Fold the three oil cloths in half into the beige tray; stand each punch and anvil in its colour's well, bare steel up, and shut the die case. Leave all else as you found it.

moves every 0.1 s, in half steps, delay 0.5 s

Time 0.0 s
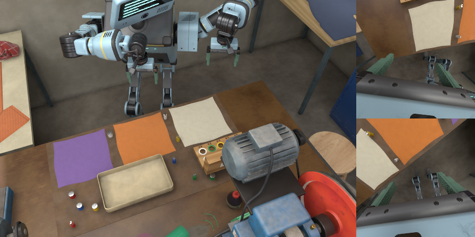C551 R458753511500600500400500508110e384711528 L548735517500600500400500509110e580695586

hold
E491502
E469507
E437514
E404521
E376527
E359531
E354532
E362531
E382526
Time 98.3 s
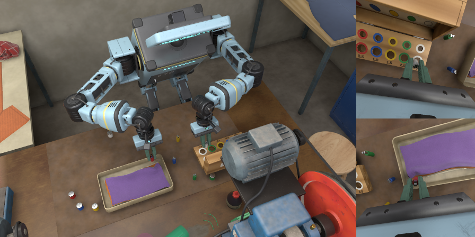C551 R469784427509596475406500465015e393745467 L528789442509597476406500465015e579741507

hold
hold
hold
hold
L500500500
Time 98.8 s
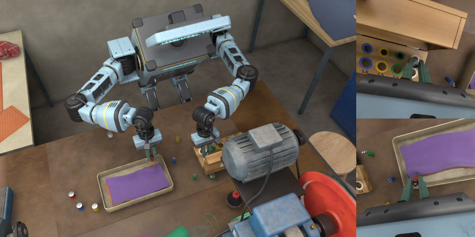C551 R469784427509596475406500465015e393745467 L528796435509597476406500465015e575745505

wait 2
L502502501
hold
L502504501
L502504501
L502504501
L500504500
L500504500
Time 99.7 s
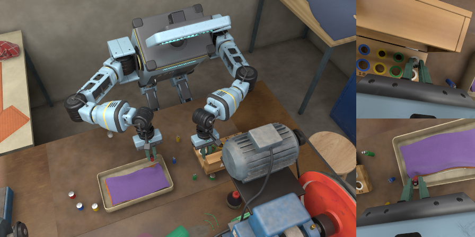C551 R469784427509596475406500465015e393745467 L529797434509597476406500465015e575745505

L500504500
hold
hold
hold
L500504500
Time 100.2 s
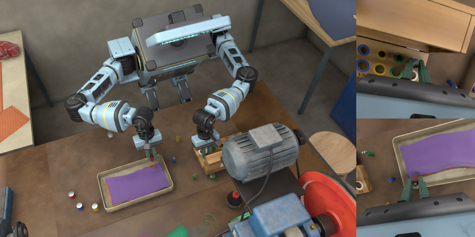C551 R469784427509596475406500465015e393745467 L529798434509597476406500465015e576746505

L500506500
L500508500
L500506500
L500506500
L500506500
hold
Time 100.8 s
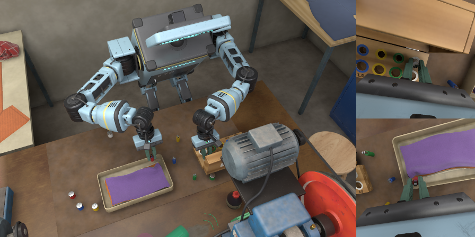C551 R469784427509596475406500465015e393745467 L529798434509597476406500465015e576746505

hold
hold
L499502502500500500517
hold
hold
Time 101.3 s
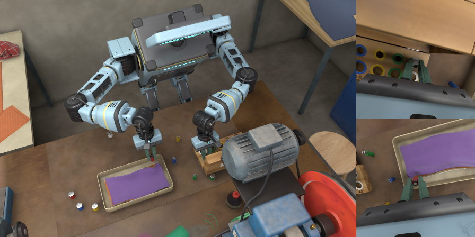C551 R469784427509596475406500465015e393745467 L529800434509597476406500465015e576747505

hold
hold
hold
L500490500e500488500
L499480502e500482500
L498470506
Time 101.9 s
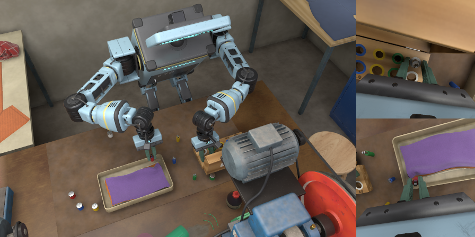C551 R469784427509596475406500465015e393745467 L529801435509597476406500465032e576748505

L496466509
L496466509
L495470509
L497476507
L498482506
hold
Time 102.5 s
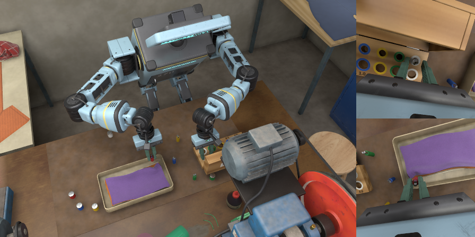C551 R469784427509596475406500465015e393745467 L529795436509597475406500465032e576744505

hold
hold
B500502500
B502509500
B503517500
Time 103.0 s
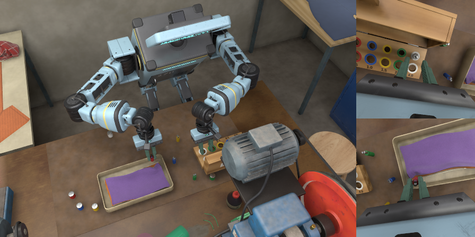C551 R469784427509596475406500465015e393745467 L528789437509597475406500465032e577741506

B504524500
B504525500
B504520500
B502511500
hold
hold
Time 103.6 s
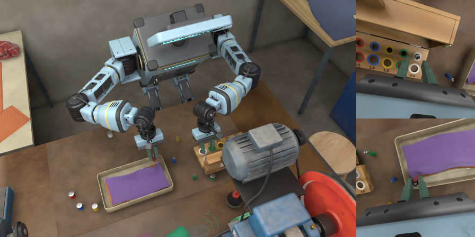C551 R473784428510596475406500465015e399745468 L532789438509597476406500465032e583741507

hold
hold
hold
hold
R502500501 L501498503
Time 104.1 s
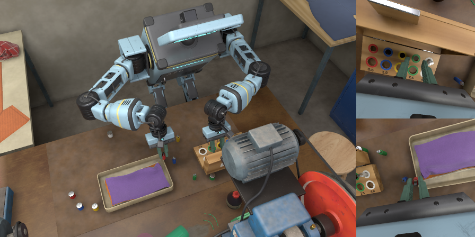C551 R481784429509596475406500465015e405745469 L540789439509597476406500465032e589741508

R515498506 L514494514
R530498511 L530490528
R547498518 L548484542
R556498521 L557480554
R562496523 L562478558
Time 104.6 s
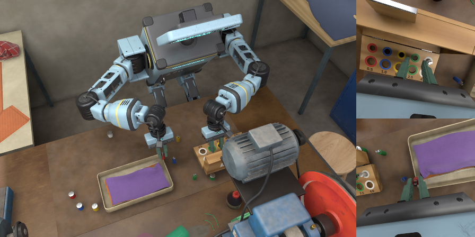C551 R480784429509596475406500465015e405745469 L540789439509597476406500465032e588741508

R564496524 L563478558e573486545
R567498526 L567486553e570490548
R572500525 L571494549e568500552
R575500527 L574500547e565502555
R575500527e571488487 L575500546
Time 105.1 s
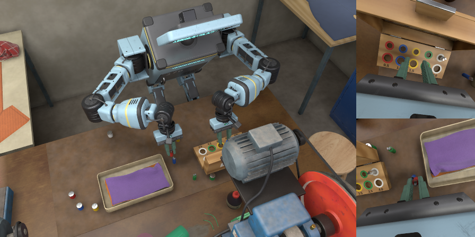C551 R491784433509596475406500465015e412745466 L550786450509596475406500465032e601740513

R575498527 L575498546
R575498527 L575498546
R575500527 L576500548
R576500525 L574498547
R576500525 L575498546
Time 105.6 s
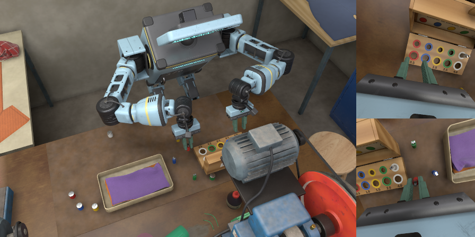C551 R512784440509597476406500465015e432743460 L571783464509596475406500465032e623739530

R575500527e574492507 L575498546
R575500527e573490511 L574498547e534500575
R576500525e575492516 L574498547e531498576
R580506515 L573498545
R581516507 L570502542
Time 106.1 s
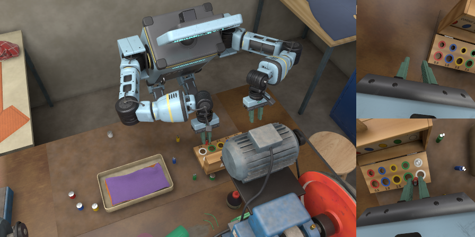C551 R532783447509597476406500465015e452742459 L591782477509596475406500465032e636741548

R583522502 L566500540
R582522499 L564500539
R572526495 L557500535
R559530492 L548500527
R538530489 L530500516
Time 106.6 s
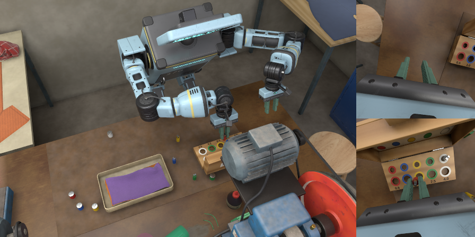C551 R554785452509597476406500465015e473741464 L611782489509596475406500465032e644743568

R523528490 L517500506
R509516493 L507500503
hold
hold
hold
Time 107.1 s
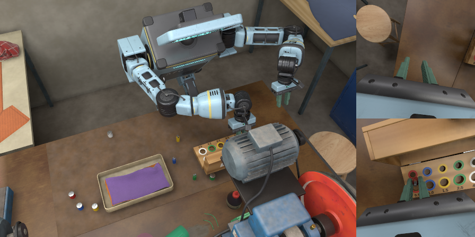C551 R570792451509597476406500465015e488744471 L624782497509596475406500465032e646744580

R500500500
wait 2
R501502498
R501504498
R501504498
R501504498
R499506497
R499506497
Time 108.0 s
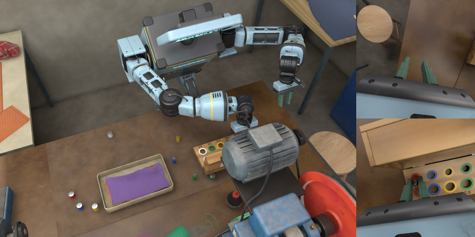C551 R572795450509597476406500465015e491747473 L626782497510596475406500465032e646744582

R500506500
R500506500
hold
R500500500
hold
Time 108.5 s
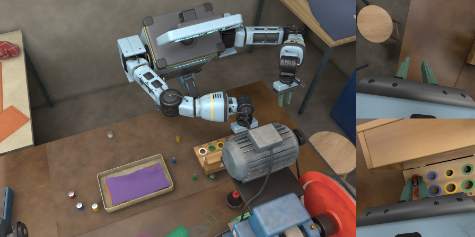C551 R572796449509597476406500465015e491747473 L626782497510596475406500465032e646744582

hold
R500502500e498494499
R500506500
R500506500
R500508500
R500508500
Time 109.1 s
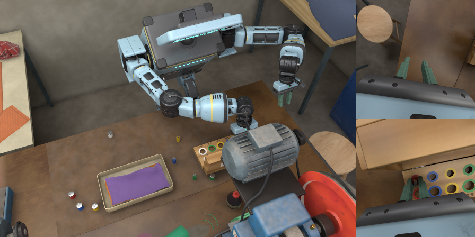C551 R572797449509597476406500465015e491748473 L626782497510596475406500465032e646744582

R500506500
R500504500
hold
hold
R500504500500500500517
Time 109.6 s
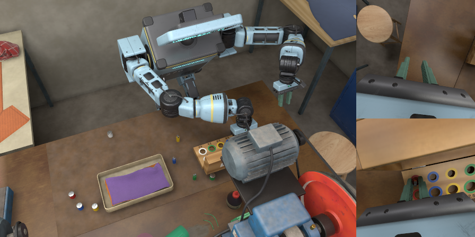C551 R572799449509597476406500465015e491748473 L626782497510596475406500465032e646744582

hold
hold
hold
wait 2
R497482503500500500506
R493462506
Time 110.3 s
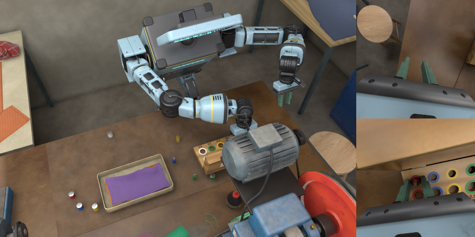C551 R572799449509596475406500465032e491748473 L626782497510596475406500465032e646744582

R482448508
R467448507
R446464496
R430486488e432488466
R421498483
R422496481
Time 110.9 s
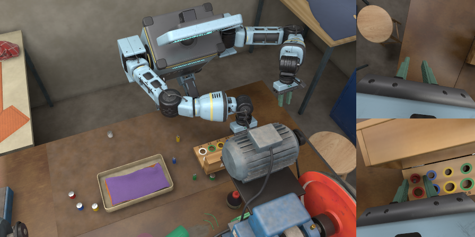C551 R570793450510596475407500465038e489745472 L626782497510596475406500465032e646744582

R421498483
R421498483
R421498483
R424498482502500501500e425496489
R422498481
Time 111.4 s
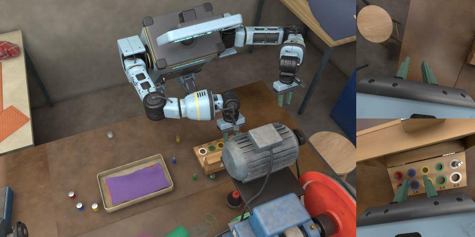C551 R554788448510596475406500465038e475742465 L626782497510596475406500465032e646744582

R421498483
R421500483
R423500483
R421502483
R421504483e423500511
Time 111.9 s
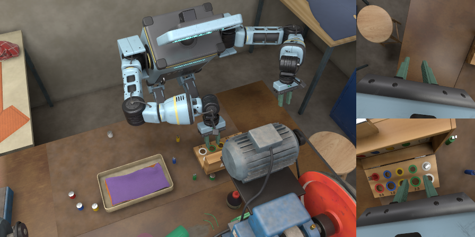C551 R531787443510596475406501465038e450743459 L626782497510596475406500465032e646744582

R423506483e426498515
R425506482
R434518483
R446526484
R462528488
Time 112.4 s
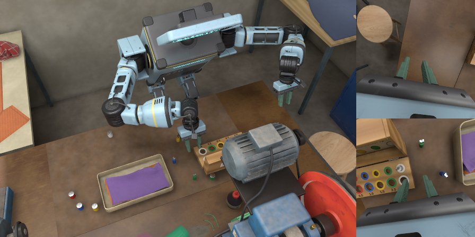C551 R510787438510596476407501465038e429745460 L626782497510596475406500465032e646744582

R474524490
R488514493
hold
hold
hold
